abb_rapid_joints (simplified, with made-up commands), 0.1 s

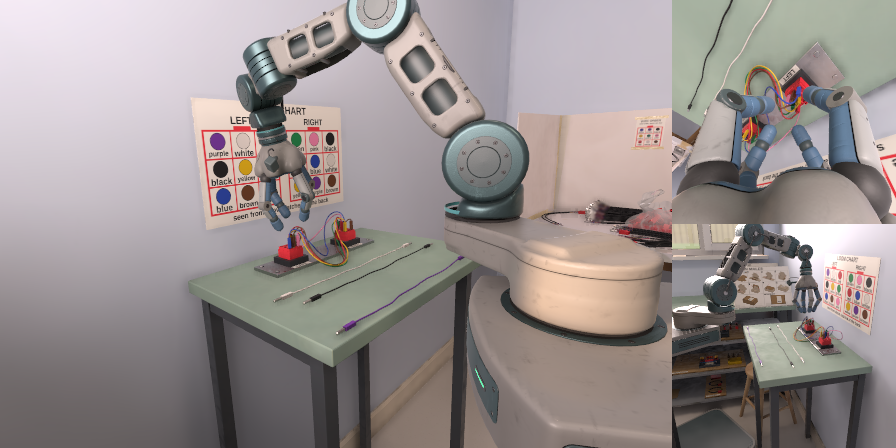R joints 60 -50 27 88 36 67 -12, 507 -312 975, -13 -21 -97, 85 -52 0, 40, tips 0 -30 157, 47 0 162, 0 29 156, -28 0 157. Torso joints 577. Base. Camera 238 434 1120, 22 -95 -22, -97 -22 -4
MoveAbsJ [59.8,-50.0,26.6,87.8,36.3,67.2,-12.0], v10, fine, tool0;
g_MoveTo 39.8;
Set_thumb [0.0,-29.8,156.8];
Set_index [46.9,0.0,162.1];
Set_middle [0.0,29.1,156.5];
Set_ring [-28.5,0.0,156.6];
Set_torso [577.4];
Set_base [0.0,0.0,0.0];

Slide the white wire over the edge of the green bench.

MoveAbsJ [54.6,-48.4,25.5,88.3,48.6,71.1,-12.4], v300, fine, tool0;
g_MoveTo 32.7;
Set_thumb [0.0,-27.0,157.2];
Set_index [57.5,0.0,158.5];
Set_middle [0.0,27.7,157.1];
Set_ring [-27.4,0.0,157.2];
